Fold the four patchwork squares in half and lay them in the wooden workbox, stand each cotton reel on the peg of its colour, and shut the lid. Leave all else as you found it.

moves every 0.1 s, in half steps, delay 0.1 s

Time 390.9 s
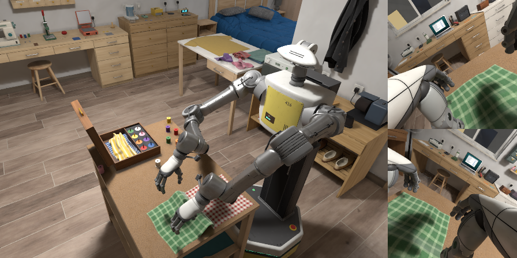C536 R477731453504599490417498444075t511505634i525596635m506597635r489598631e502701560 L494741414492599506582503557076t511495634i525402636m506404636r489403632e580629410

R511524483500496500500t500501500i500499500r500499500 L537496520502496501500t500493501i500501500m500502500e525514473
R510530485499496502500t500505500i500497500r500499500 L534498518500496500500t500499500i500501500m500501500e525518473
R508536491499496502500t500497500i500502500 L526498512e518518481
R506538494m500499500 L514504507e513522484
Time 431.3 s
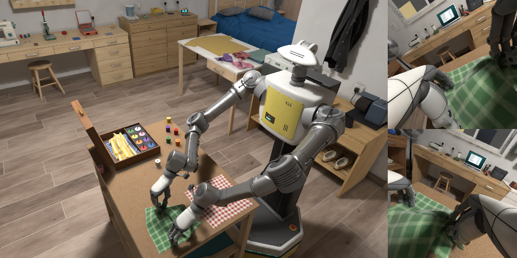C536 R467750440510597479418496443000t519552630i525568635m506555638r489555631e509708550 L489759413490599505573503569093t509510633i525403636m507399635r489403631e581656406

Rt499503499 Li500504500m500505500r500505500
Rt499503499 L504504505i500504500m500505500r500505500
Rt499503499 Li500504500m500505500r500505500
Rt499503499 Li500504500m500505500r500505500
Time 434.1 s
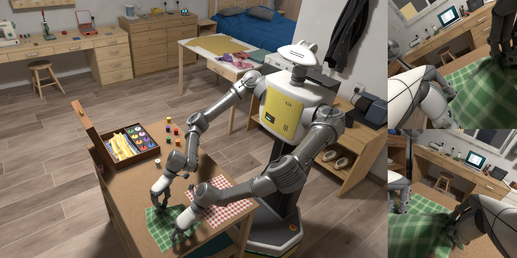C536 R467750440510597479418496443000t519552630i525568635m506555638r489555631e509708551 L489759413490599505572504569066t509510633i526448635m507409636r489448632e582656406

Rt499503499
Rt499503499
Rt499503499 L503504502m499505500
Rt499503499
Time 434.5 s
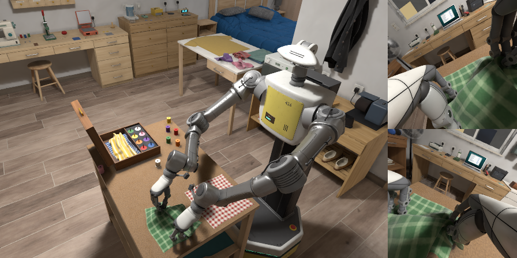C536 R467750440510597479418496443000t519552630i525568635m506555638r489555631e509708551 L489759413490599505572504569063t509510633i525448635m507413635r489449632e582656406

Rt499503499 Lm500505500
Rt499503499
Rt499503499 L505506503m500505500
Rt499503499 Lm500505500
Rt499503499
Rt499503499 Lt500488503i498505498m500503499r500488500
Rt499503499 Lt501474504i496512495m499507498
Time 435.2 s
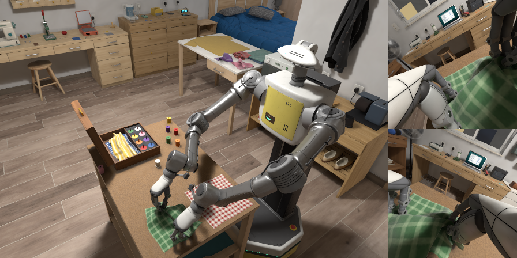C536 R467750440510597479418496443000t519552630i525568635m506555638r489555631e509708551 L489759413490599505572504569063t509510633i525449635m507414636r489449632e582657406

Rt499503499 Lt501461503i495517492m499510498
Rt499503499 Lt501461502i496513493r500497500
Rt499503499 Lt501464500m500505499r500501500
Rt499503499 L498508496t500471498m500503499
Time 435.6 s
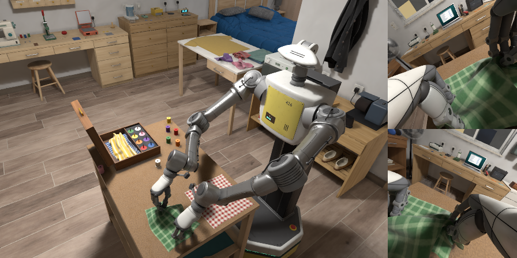C536 R468750440509597479418496443000t519552630i525568635m506555638r489555631e509707550 L490758414491599506573502569032t511493637i520465627m506424634r489437632e582656406

Rt499503499 L498506496t500475497i500499500r500502500
Rt499503499 Lt499478497m500502500
Rt499503499 L499504497t503464488m500522498r500504500
Rt499503499 Lt503466489r500507500
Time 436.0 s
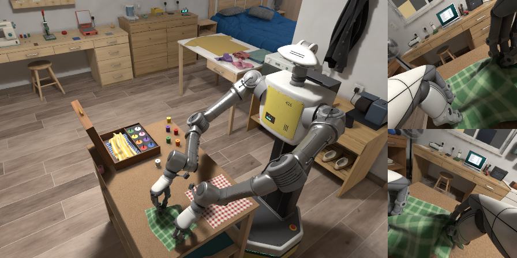C536 R468750440510597479418496443000t519552630i525568635m506555638r489555631e509708550 L490758414491599506573502569017t514479636i520464627m506427633r489439632e581656406

Rt499503499 L500502500t502473490r500509500
Rt499503499 Lt502474491
Rt499503499 L500502500t502475491i498506497m500502500
Rt499503499 Lt502474491m500502500
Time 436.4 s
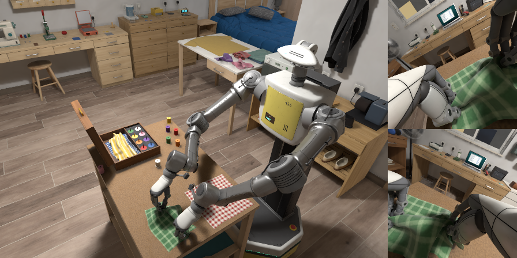C536 R467750440510597479418496443000t519552630i525568635m506555638r489555631e509708550 L489759413490599505572503569003t515473633i522459630m506448631r489449632e582656406

Rt499503499 L502502501t502475491m500502500
Rt499503499 L502504501t501476492m500503500
Rt499503499 Lt501477492i496511494
Rt499503499 L502504501t501477492m500503499
Rt499503499 Lt501477492
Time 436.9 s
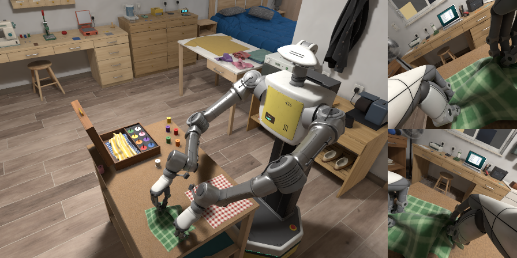C536 R467750440510597479418496443000t519552630i525568635m506555638r489555631e509708551 L489759413490599505572504569001t515469632i523455632m506449632r489449632e582657406

Rt499503499 Lt501477492i496511494
Rt499503499 L502506501t501477492
Rt499503499 Lt501477492
Rt499503499 L502504501t501476492
Rt499503499 Lt501477492
Rt499503499 Lt501477492
Rt499503499 L502506501t501477492
Rt499503499 Lt501477492
Rt499503499 L502504501t501476492
Rt499503499 Lt501477492
Rt499503499 Lt501477492
Rt499503499 Lt501476492
Rt499503499 Lt501476492
Rt499503499 Lt501477492
Rt499503499 L502506501t501477492
Rt499503499 Lt501476492
Rt499503499 L502504501t501476492
Rt499503499 Lt501476492
Rt499503499 Lt501477492
Rt499503499 Lt501476492
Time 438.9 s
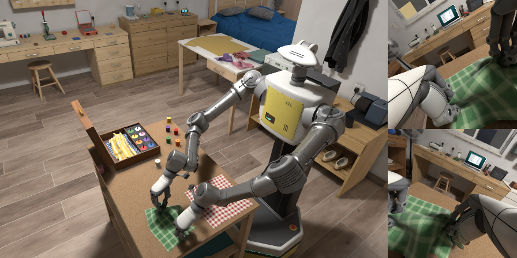C536 R468750440510597479418496443000t519552630i525568635m506555638r489555631e509708550 L489759413490599505573504569001t515469632i523455632m506449632r489449632e582657406

Rt499503499 L502506501t501476492
Rt499503499 Lt501476492
Rt499503499 Lt501476492
Rt499503499 Lt501477492
Rt499503499 Lt501477492
Rt499503499 L502498501t501476492
Rt499503499 Lt501476492
Rt499503499 Lt501477492
Rt499503499 Lt501477492
Rt499503499 Lt501477492
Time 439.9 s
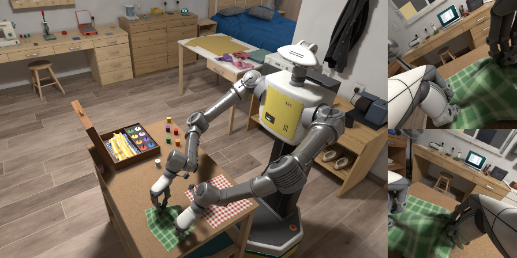C536 R467750440510597479418496443000t519552630i525568635m506555638r489555631e509708550 L489759413490599505572504569001t515469632i523455632m506449632r489449632e582657405

Rt499503499 L502498501t501477492
Rt499503499 Lt501477492
Rt499503499 Lt501477492
Rt499503499 L502498501t501477492
Rt499503499 Lt501479493i497509495m500501499r500498500
Rt499503499 L502502501t498496501i502488504m500483505r499484504
Rt499503499 L502506501t495519504i505457507m500459507r499454504
Rt499503499 Lt494538502i505442504m500448504r500449501
Rt499503499 Lt493541499i500455500m500455500r500447496
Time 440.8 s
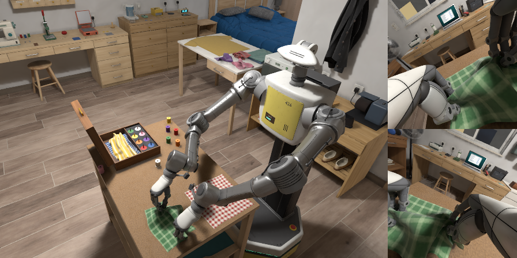C536 R467750440510597479418496443000t519552630i525568635m506555638r489555631e509707551 L489759414490599505572504569006t516467633i524449634m507441634r489443633e582657405

Rt499503499 Lt494539494i497472496m499471497r501472494
Rt499503499 Lt495536490m500488497r500490497
Rt499503499 Lt496529489m500497499r500499500
Rt499503499 Lt498519492r500502501
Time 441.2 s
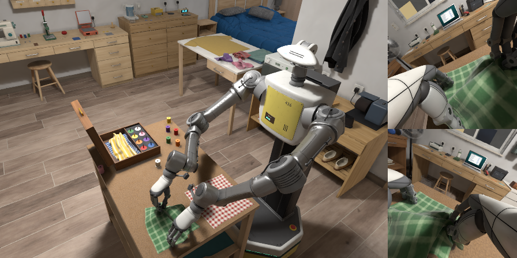C536 R467750440510597479418496443000t519552630i525568635m506555638r489555631e509708550 L488758413490599505572503569095t510502635i526392636m506389636r489386631e582657406

Rt499503499 L503500502t500501500
Rt499503499 L502498501t502487506m500504501
Rt499503499 L502496501t502485506
Rt499503499 L503494502t501489504m500505501
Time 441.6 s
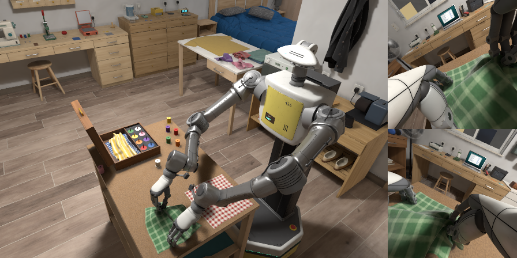C536 R467750440510597479418496443000t519552630i525568635m506555638r489555631e509708551 L489759413490599505572504569104t507523628i525389635m507386635r489387631e582657405

Rt499503499 L502494501500498500500t501490503m500502500
Rt499503499 L500494500t501493502
Rt499503499 L502492501t501495502m500499500
Rt499503499 L502492501m500499500
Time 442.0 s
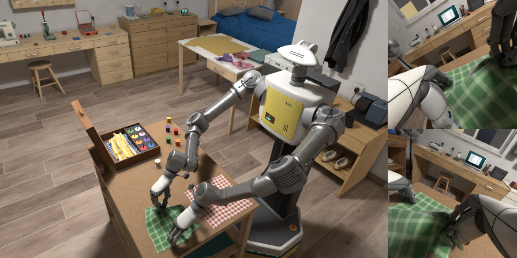C536 R467750440510597479418496443000t519552630i525568635m506555638r489555631e509708551 L489758413490599505572504569103t509509633i525389635m507390635r489388631e582657405

Rt499503499 L502494501t500501500m500499500
Rt499503499 L500494500t500502499
Rt499503499 L500494500500502500500t500502499
Rt499503499 L498494499
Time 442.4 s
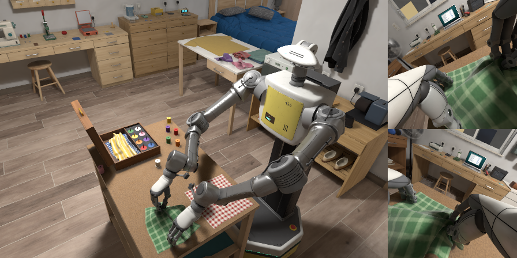C536 R467750440510597479418496443000t519552630i525568635m506555638r489555631e509708551 L489757413490599505572504569103t509508634i525389635m507389635r489388631e582656405

Rt499503499 L498496499t500501500
Rt499503499 L498496499t500501500
Rt499503499 L499496497
Rt499503499 L499496497500502500500
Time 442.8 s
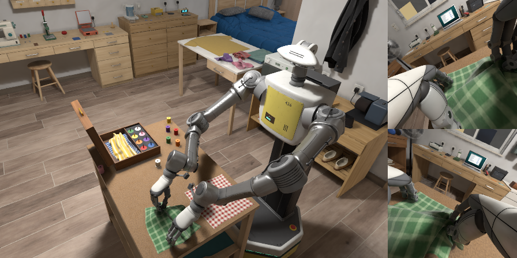C536 R467750440510597479418496443000t519552630i525568635m506555638r489555631e509708551 L488757413490599505573504569104t509509633i525389635m507389635r489388631e582656405

Rt499503499 L499496497
Rt499503499 L497498498
Rt499503499 L497498498
Rt499503499 L498498499
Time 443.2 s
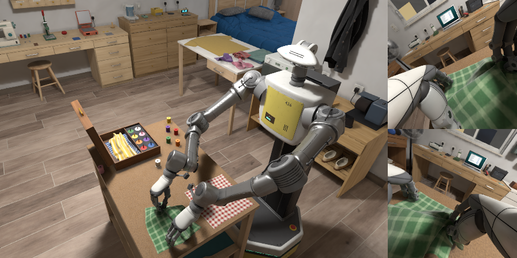C536 R467750440510597479418496443000t519552630i525568635m506555638r489555631e509708551 L487756412490599505573504568104t509509633i525389635m507389635r489388631e582655405

Rt499503499 L498498499500502500500
Rt499503499 L498498499
Rt499503499 L498498499
Rt499503499 L499498497
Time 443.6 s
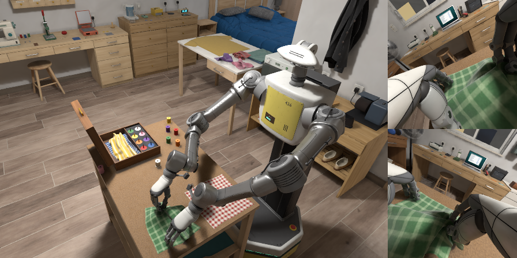C536 R467750440510597479418496443000t519552630i525568635m506555638r489555631e509708551 L487756411490599506574503567104t509509633i525389635m507389635r489388631e581656406

Rt499503499 L498498496
Rt499503499
Rt499503499 L498500499
Rt499503499 L498500499499502502500
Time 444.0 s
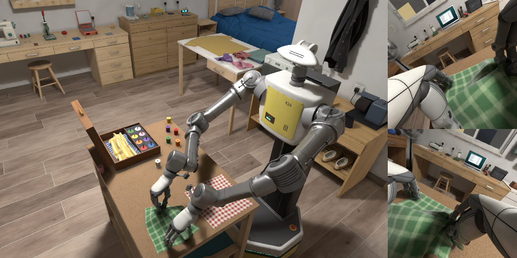C536 R467750440510597479418496443000t519552630i525568635m506555638r489555631e509708551 L486756410490599505574503567104t509509633i525389635m507389635r489388631e581656406

Rt499503499 L498500499
Rt499503499 L498500499
Rt499503499 L497500501
Rt499503499
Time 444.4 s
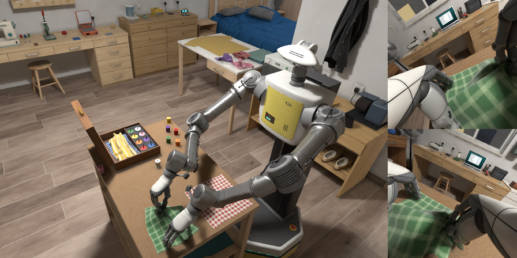C536 R467750440510597479418496443000t519552630i525568635m506555638r489555631e509708551 L485757410490599505574504567104t509509633i525389635m507389635r489388631e581657406

Rt499503499 L500498500
Rt499503499
Rt499503499
Rt499503499
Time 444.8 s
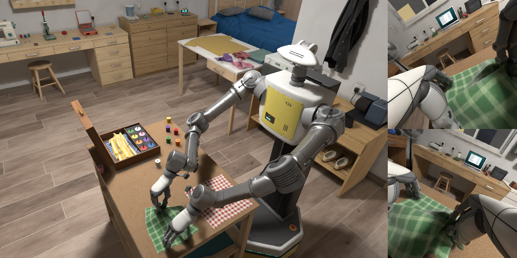C536 R467750440510597479418496443000t519552630i525568635m506555638r489555631e509708551 L485757410490599505574504567104t509509633i525389635m507389635r489388631e581657406

Rt499503499
Rt499503499 L502498501
Rt499503499 Lt501496501i500503500m500502500r500502500
Rt499503499 L502496501t501492501i500507500m500506500r500506500
Rt499503499 L502494501t502490501i500509500m500509500r500509500
Rt499503499 L502490501t502489500i500510500m500510500r500510500
Rt499503499 L502488501t502491500i500510500m500510500r500510500e493488507
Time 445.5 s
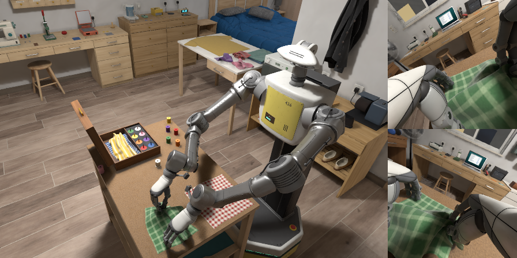C536 R467750440510597479418496443000t519552630i525568635m506555638r489555631e509708551 L485757410490599505574504567091t510502634i525396635m507394635r489394631e581657406

Rt499503499 L502486501t501491500i500511500m500511500r500510500e494490506
Rt499503499 L502486501t502491500i500511500m500511500r500511500e495494504
Rt499503499 L502484501t501491500i500505500m500505500r500510500
Rt499503499 L502484501t500498500i500504500m500505500r500505500
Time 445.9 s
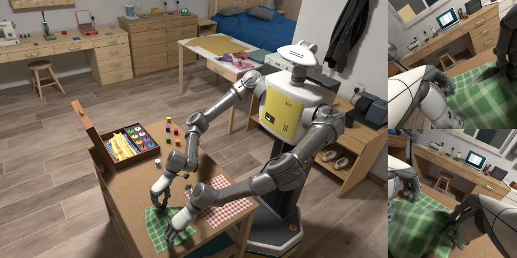C536 R467750440510597479418496443000t519552630i525568635m506555638r489555631e509708551 L484754410490599505574504567062t512489634i525411635m506410635r489409631e581654406

Rt499503499 L503484502t500497500m500504500r500503500
Rt499503499 L503484502500502500500t500496500i500504500m500502500r500504500
Rt499503499 L502484501t500501500i500501500r500502500
Rt499503499 L502484501t500499500m500501500r499500500
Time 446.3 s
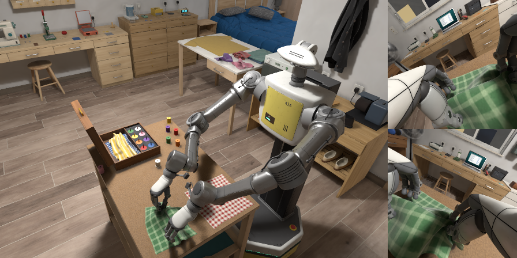C536 R467750440510597479418496443000t519552630i525568635m506555638r489555631e509708551 L485751410490599505575504566054t513484634i525415635m506413635r489414631e581652406

Rt499503499 L502484504500502500500m500501500r500499500
Rt499503499 L502486504r500499500
Rt499503499 L503494502498502499500
Rt499503499 L503500502
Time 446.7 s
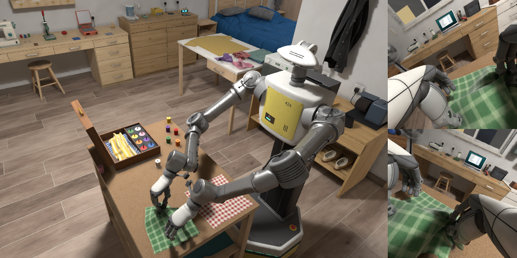C536 R467750440510597479418496443000t519552630i525568635m506555638r489555631e509708551 L485749410490599505575504565055t513485634i525414635m506414635r489414631e582650405

Rt499503499 L503506502
Rt499503499 L503510502
Rt499503499 L503512502
Rt499503499 L502512501
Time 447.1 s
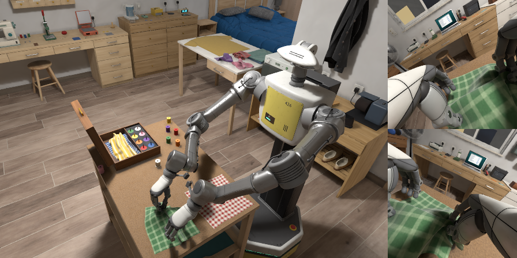C536 R467750440510597479418496443000t519552630i525568635m506555638r489555631e509708551 L485750410490599505576504565054t513484634i525414635m506414635r489414631e581651405

Rt499503499 L502510501
Rt499503499 L502510501
Rt499503499 L502512501499500502500
Rt499503499 L502512501e493516507
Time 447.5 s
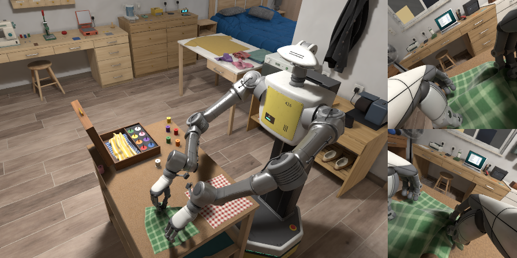C536 R467750440510597479418496443000t519552630i525568635m506555638r489555631e509708551 L485753410490599505576504565054t513484634i525414635m506414635r489414631e581653406

Rt499503499 L502512501e494512508
Rt499503499 L502510501
Rt499503499 L503510502
Rt499503499 L502508501
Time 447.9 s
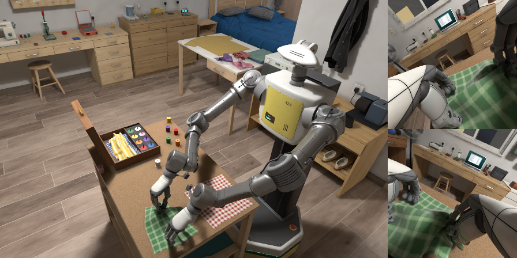C536 R467750440510597479418496443000t519552630i525568635m506555638r489555631e509707551 L485756410490599504576505565054t513484634i525414635m506414635r489414631e581655406

Rt499503499 L502504501
Rt499503499 L502502501
Rt499503499 L502500501
Rt499503499
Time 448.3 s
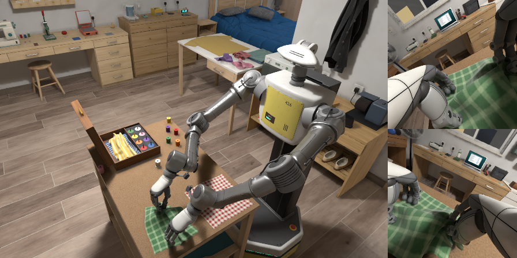C536 R467750440510597479418496443000t519552630i525568635m506555638r489555631e509707551 L485757410490599504576505565054t513484634i525414635m506414635r489414631e581657406

Rt499503499
Rt499503499
Rt499503499
Rt499503499 L502498501502502501500
Rt499503499 L500500500503502499500
Rt499503499 L498500499502502497500
Rt499503499 L497500498502502497500
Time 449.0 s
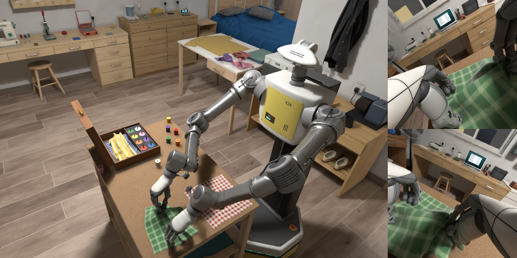C536 R467750440510597479418496443000t519552630i525568635m506555638r489555631e509707551 L484758410490599506576504564054t513484634i525414635m506414635r489414631e581657406

Rt499503499 L497498498501504498500
Rt499503499 L497500498503504499500
Rt499503499
Rt499503499 L501500498501502498500
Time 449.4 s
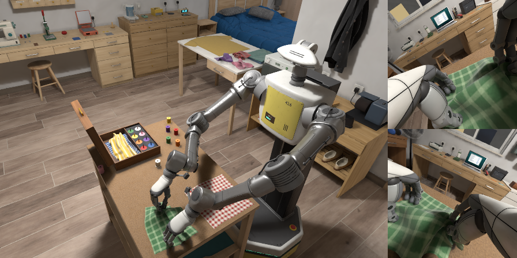C536 R467750440510597479418496443000t519552630i525568635m506555638r489555631e509707551 L483758409492599508578501563054t513484634i525414635m506414635r489414631e580657407

Rt499503499
Rt499503499 L500498500500500500500
Rt499503499 L502498501
Rt499503499
Rt499503499
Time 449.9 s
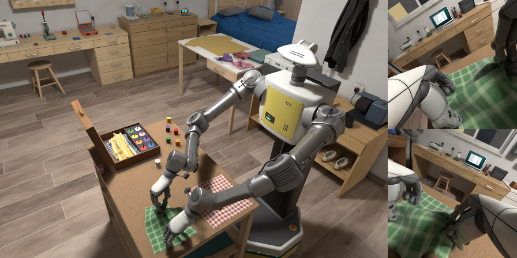C536 R467750440510597479418496443000t519552630i525568635m506555638r489555631e509707551 L483758409493599508578501562054t513484634i525414635m506414635r489414631e580657407

Rt499503499 L502500501t500500499
Rt499503499 L502502501
Rt499503499 L502504501
Rt499503499 L503504502
Rt499503499 L502504504
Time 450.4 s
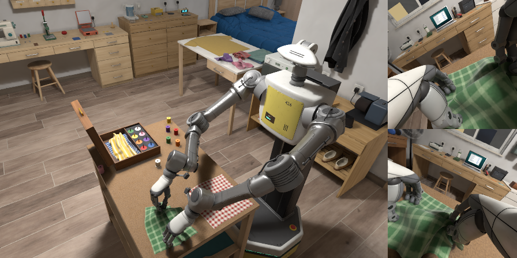C536 R467750440510597479418496443000t519552630i525568635m506555638r489555631e509707551 L483758409492599508578501562055t513485633i525414635m506414635r489414631e580657408

Rt499503499
Rt499503499 Lt500499501
Rt499503499 L503504502
Rt499503499
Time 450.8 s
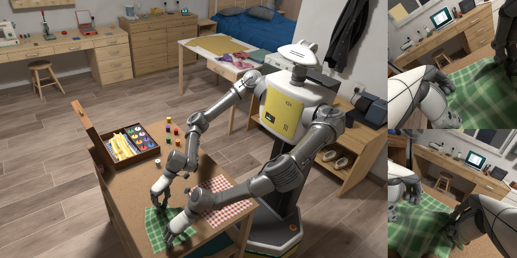C536 R467750440510597479418496443000t519552630i525568635m506555638r489555631e509707550 L483759409492599508578501562055t513485634i525414635m506414635r489414631e580658408

Rt499503499
Rt499503499
Rt499503499 Lt500499500
Rt499503499 Lt500497500i500502500m500502501r500503500
Rt499503499 Lt501495500i500505500m500504500r500505500
Rt499503499 Lm500505500r500505500
Rt499503499 Lt501495500i500505500r500505500
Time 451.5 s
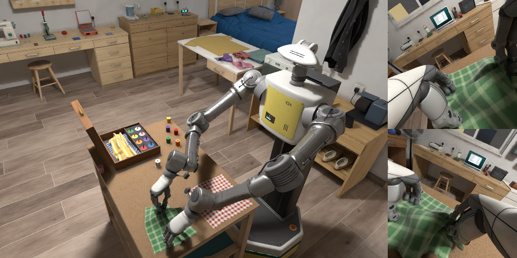C536 R467750440510597479418496443000t519552630i525568635m506555638r489555631e509707550 L483758409492599508578501562052t513484634i525417635m506414635r489417631e580657408

Rt499503499 Lt501495500i500505500m500505500r500505500
Rt499503499 Li500505500r500505500
Rt499503499 Lt501495500i500505500r500505500
Rt499503499 Lt501495500i500505500m500505500r500505500
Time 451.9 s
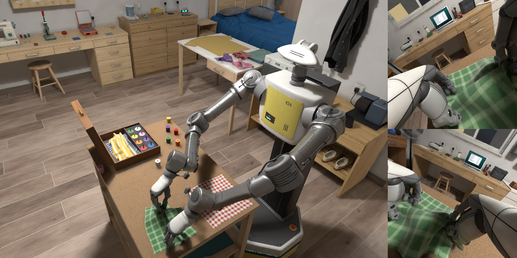C536 R467750440510597479418496443000t519552630i525568635m506555638r489555631e509707550 L483758409492599508578501562045t513480634i525424635m507415635r489423631e580657408

Rt499503499 L504506505t501494500i500505500r500505500
Rt499503499 Lt501494500i500505500r500505500
Rt499503499 Lt501493500i500505500m500506500r500505500
Rt499503499 Lt501493500i500505500r500505500
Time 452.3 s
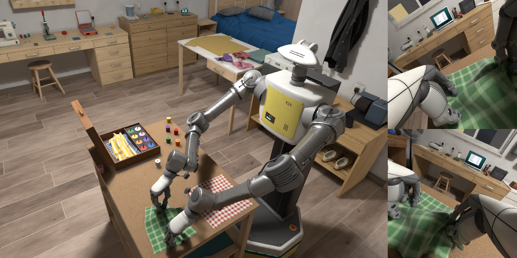C536 R468750440510597479418496443000t519552630i525568635m506555638r489555631e509707550 L483758409492599508578501562039t514477635i525430635m507415636r489430631e580658408

Rt499503499 L502504504t501492500i500505500r500505500
Rt499503499 Lt501492499i500505500r500505500
Rt499503499 Lt500497499i500505500m500506499r500505500
Rt499503499 Li500506500m500506499r500505500
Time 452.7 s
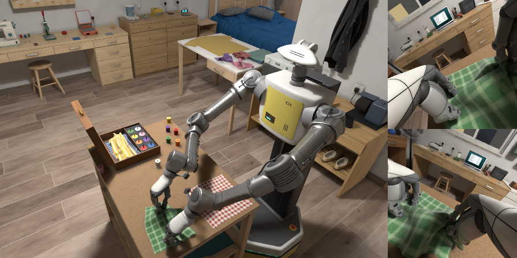C536 R467750440510597479418496443000t519552630i525568635m506555638r489555631e509707550 L483758409492599508578501562029t515471635i525435636m507417636r489435632e580657408

Rt499503499 Li500506500r500506500
Rt499503499 Li500506500r500506500
Rt499503499 L506504506i500506500r500506500
Rt499503499 Li500506499m500505500r500506500
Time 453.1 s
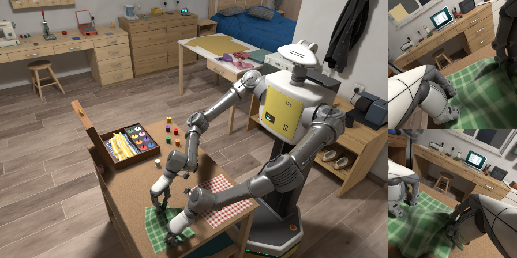C536 R467750440510597479418496443000t519552630i525568635m506555638r489555631e509707551 L483758409492599508578501562024t515471634i525443636m507418635r489443632e580658408

Rt499503499 Li500505499
Rt499503499 L505506503r500503499
Rt499503499 Lm500506499
Rt499503499
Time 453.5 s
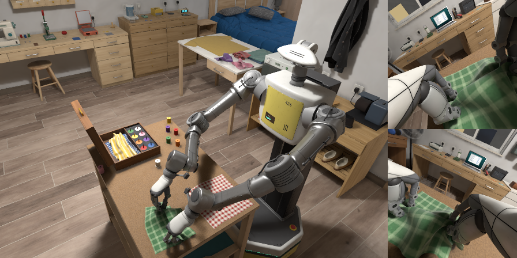C536 R467750440510597479418496443000t519552630i525568635m506555638r489555631e509707551 L483758409492599507578502562022t515471634i525449635m507419636r489448631e580658407

Rt499503499 L504504505m499506500
Rt499503499
Rt499503499 L506506506
Rt499503499 Lm500507499
Rt499503499
Rt499503499
Rt499503499
Rt499503499
Rt499503499
Rt499503499 Lt500496500i499501500m500502499r500496500
Rt499503499 Lt502483496i497508497m499506498r500492500
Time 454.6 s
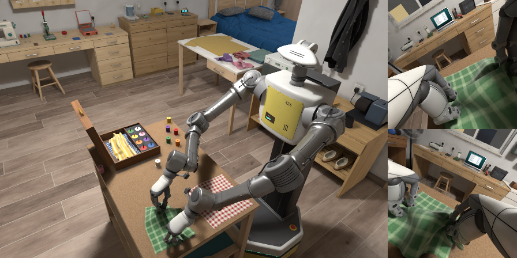C536 R467750440510597479418496443000t519552630i525568635m506555638r489555631e509707551 L483758409492599507578502562021t515471634i525449635m507419636r489448631e580658407

Rt499503499 Lt503471490i496514493m499510497
Rt499503499 Lt504467487i495516492m499513497
Rt499503499 L503506502t503470488
Rt499503499 Lt503470487i496517491r500501500
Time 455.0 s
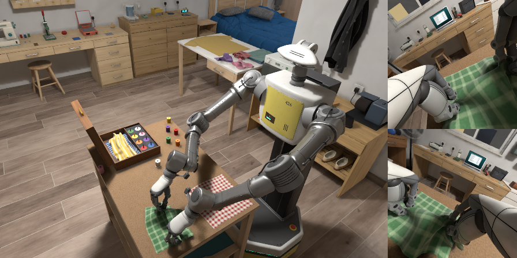C536 R468750440510597479418496443000t519552630i525568635m506555638r489555631e509707550 L483759409492599508578501562007t516463633i524450634m506430633r489441631e580658407

Rt499503499 Lt503471487m500503499r500503500
Rt499503499 Lt503471487m500503500r500504500
Rt499503499 Lt503472488i494518491m500503500
Rt499503499 Lt503472488r500503500
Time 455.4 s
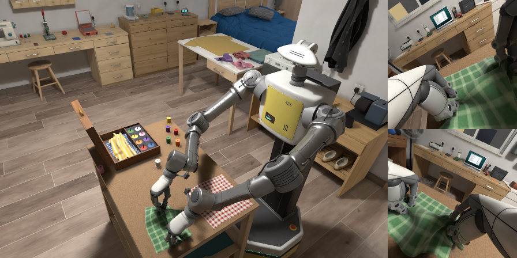C536 R467750440510597479418496443000t519552630i525568635m506555638r489555631e509707550 L483759409492599508578501562003t517460632i525448635m506433632r489443631e580658408

Rt499503499 Lt503472487m500502499
Rt499503499 Lt503472487m500502500r500502500
Rt499503499 Lt503472487
Rt499503499 Lt503472487
Rt499503499 Lt503471487r500502500
Rt499503499 Lt503471487
Rt499503499 Lt503471487
Rt499503499 L502504504t503471487m500501500
